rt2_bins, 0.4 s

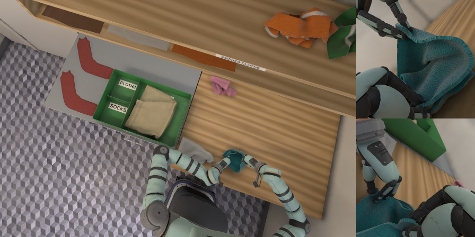R 493 -112 887, 0 -1 -100, 50 86 -1, 0, tips 13 33 105, 18 44 106, 2 41 106. L 467 -32 803, 31 -14 -94, -86 39 -34, 0, tips 14 -31 106, 19 -42 105, 4 -42 106. Base. Camera 343 229 2073, 19 8 -98, 39 -92 0

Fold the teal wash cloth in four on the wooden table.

0 121 95 141 137 123 113 255 128 128 128 128 128 128 128 128 128 127 137 168 131 137 132 255 128 128 128 128 128 128 128 128 128 128 128 128
